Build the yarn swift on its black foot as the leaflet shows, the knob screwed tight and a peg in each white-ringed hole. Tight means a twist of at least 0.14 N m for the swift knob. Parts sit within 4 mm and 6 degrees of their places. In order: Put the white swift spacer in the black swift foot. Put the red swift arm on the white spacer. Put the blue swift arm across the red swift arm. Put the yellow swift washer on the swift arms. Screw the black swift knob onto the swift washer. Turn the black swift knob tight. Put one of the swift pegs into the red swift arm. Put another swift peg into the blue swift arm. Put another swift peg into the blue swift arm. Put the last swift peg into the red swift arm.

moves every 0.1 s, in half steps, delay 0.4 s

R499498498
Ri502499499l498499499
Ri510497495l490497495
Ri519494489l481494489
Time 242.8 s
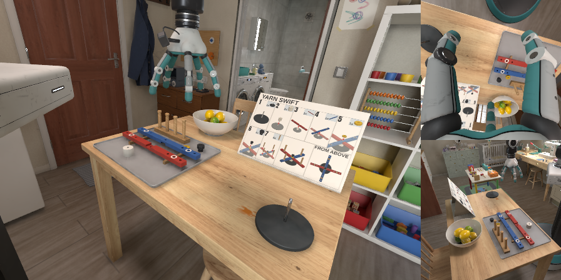C524 R479525395500600500481500598158t500410647i585472647m553573647r447573647l415472647e416403341

Ri518494489l482494489
Ri516495489l484495489
Ri511496491l489496491
R498498496i507498494l493498494
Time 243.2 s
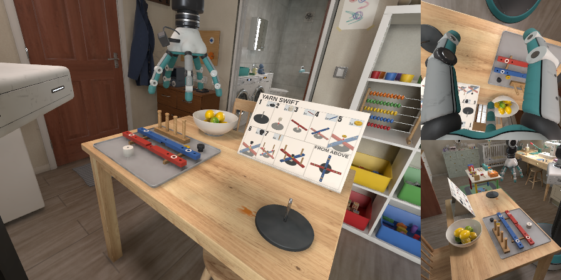C524 R479525395500600500481500598158t500410647i595469642m553573647r447573647l405469642e416403341

hold
hold
R488508506500502500500t500504500m498497500r502497500
R469522518500504500500t500507500m496494500r504494500
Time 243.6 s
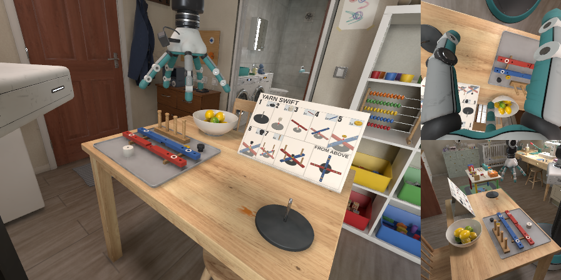C524 R479525395500600500481500598158t500410647i611464630m553573647r447573647l389464630e416403341

R448536531500506500500t500510500m494492500r506492500
R434548542502508499500t500510500m494492500r506492500
R428554548502508499500t500508500m494492500r506492500
R426556549500508500500t500506500m494492500r506492500
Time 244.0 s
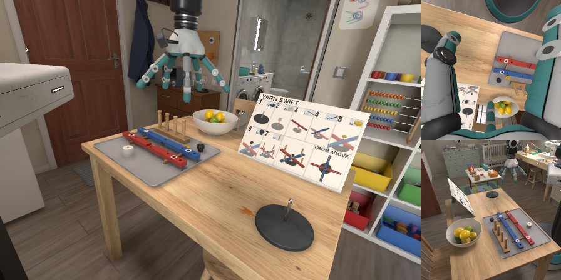C524 R476528397500600500483500598155t500414647i612464629m550569647r450569647l388464629e416404342

R425556547500508500500t500505500m494491500r506491500
R425554547503510501500t500506500m494491500r506491500
R425554547503510501500t500507500m494491500r506491500
R427556546501508502500t500508500m493491500r507491500
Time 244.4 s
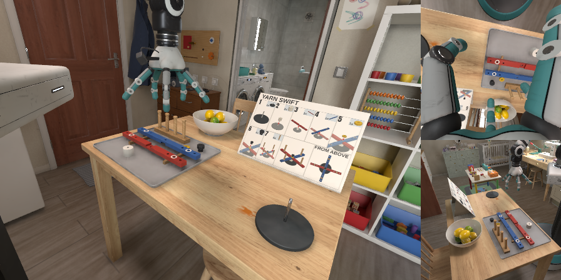C524 R461539408500600499489501599131t500426647i612464629m543559647r457559647l388464629e416406350

R428556548501508502500t500508500m493491500r507491500
R426554549502508499500t500508500m493491500r507491500
R426554549502508499500t500508500m493491500r507491500
R428556548503510501500t500508500m493491500r507491500
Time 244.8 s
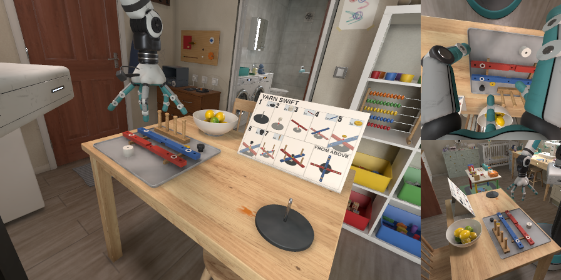C524 R445552418500600499496501600107t500434647i612464629m535548647r465548647l388464629e415410362

R433558545503510501500t500508500m493490500r507491500
R438560541501508502500t500509500m493490500r507490500
R455554530t500510500m497495500r503495500
R476542514t500511499m497496499r503495499
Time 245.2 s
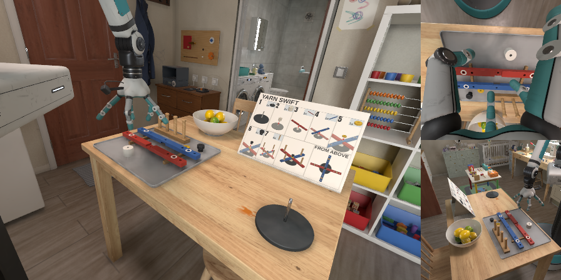C524 R429565430501600499503501600083t500444647i612464629m527537647r473537647l388464629e411417375

R493524504503502501500t500511499
R499508498t500503499r501498499
Rt500506498i498501502m495493498r505493498l502501502
Rt500501500i501500500m500499500r501500500l499500500
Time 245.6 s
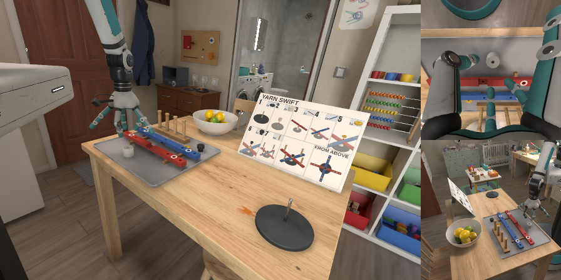C524 R418577436500600499507501600061t500457647i612464629m521529647r479529647l388464629e408426386

Rt500503501
Rt500502501
Rt500501500m499499500r500499500
Rt500510496i496501504m494492497r506492497l504501504
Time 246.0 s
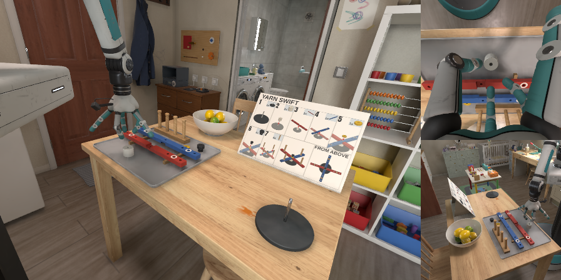C524 R418578437500600500508500600049t500464645i612464630m518525646r482524645l388464630e408427387

Rt500501500i499500500m500501500r499500500l501500500
Rt500503499i499500501m499499499r501498499l501500501
Rt500496502i501499498m503505502r497504502l499499498
Ri503499497l497499497
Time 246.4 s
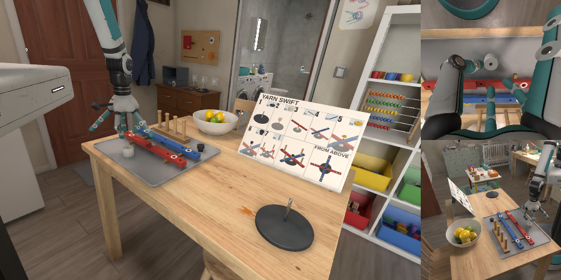C524 R418578437500600500508500600046t500467645i613464629m518524646r482525645l387464629e408427387

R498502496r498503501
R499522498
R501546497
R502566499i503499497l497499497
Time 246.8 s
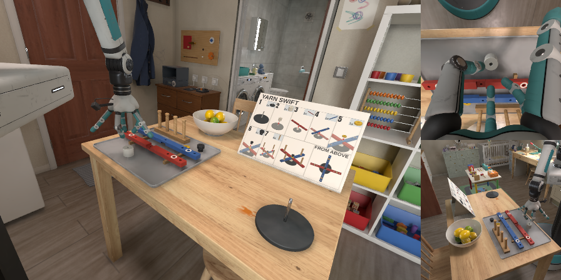C524 R418578437500600500508500600048t500467646i610464632m519526646r481525646l390464632e408427387

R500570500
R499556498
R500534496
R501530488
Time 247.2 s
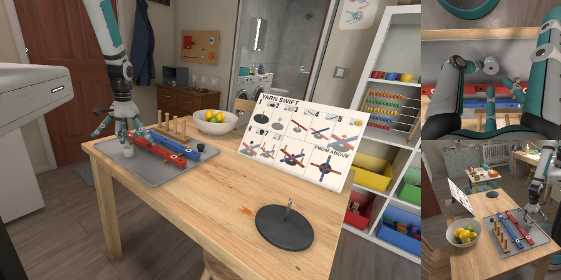C524 R418588437500600500507500600051t500466646i611464631m519527647r480527646l389464631e409433392

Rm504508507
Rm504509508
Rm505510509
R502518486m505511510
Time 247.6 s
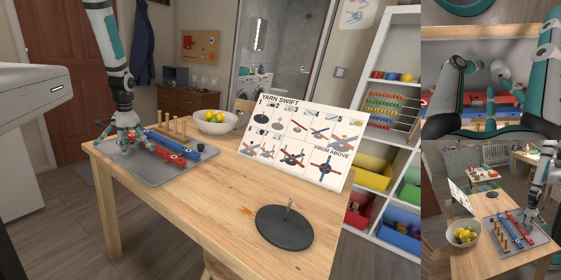C524 R418593438499600503507497600047t500466646i612464630m517521640r480527646l388464630e410438396

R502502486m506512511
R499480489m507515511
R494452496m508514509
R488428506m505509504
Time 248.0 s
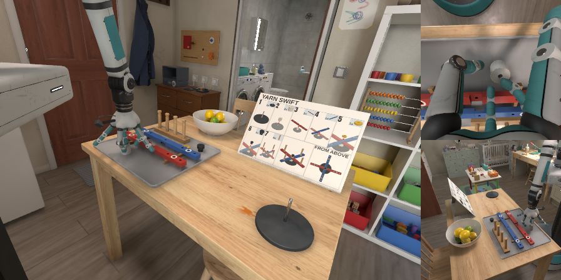C524 R418593438499600503508497600047t500466646i612464630m517521641r480527646l388464630e410438395

R482422513m498496497
R480438517m496492495
R486476512m497493495
R493506504
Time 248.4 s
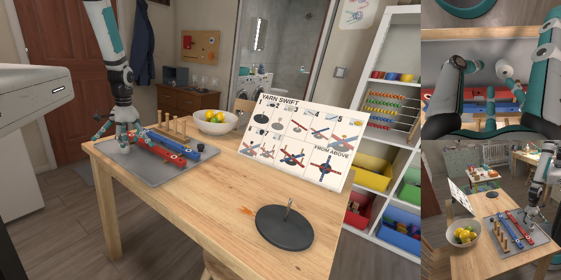C524 R417584438500600501508499600057t500466646i612464630m524536652r480527646l388464630e408431390

R498512501
Rm500499500
hold
hold
